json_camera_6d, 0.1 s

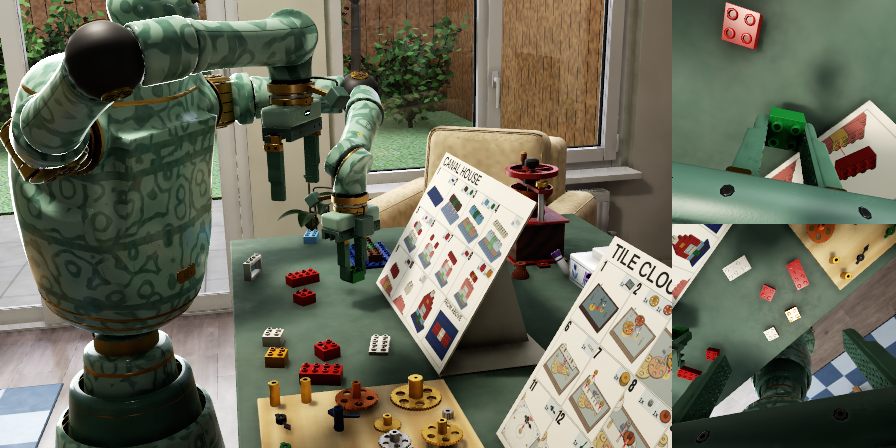R -60 -62 1171, 4 96 28, -38 27 -89, 110. L 32 89 1480, 4 96 27, 72 -22 66, 30. Base. Camera 560, -4 -96 -27
{"right": {"position": [-0.060, -0.062, 1.171], "rotation": [0.925, 0.070, -0.372, -0.377, 0.270, -0.886], "gripper": 0.110}, "left": {"position": [0.032, 0.089, 1.480], "rotation": [-0.695, -0.165, 0.699, 0.717, -0.216, 0.662], "gripper": 0.030}, "base": [0.000, 0.000, 0.000]}

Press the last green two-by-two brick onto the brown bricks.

{"right": {"position": [-0.060, -0.062, 1.172], "rotation": [0.925, 0.069, -0.373, -0.377, 0.269, -0.886], "gripper": 0.110}, "left": {"position": [0.040, 0.070, 1.528], "rotation": [-0.610, -0.201, 0.766, 0.791, -0.199, 0.578], "gripper": 0.000}, "base": [0.000, 0.000, 0.000]}
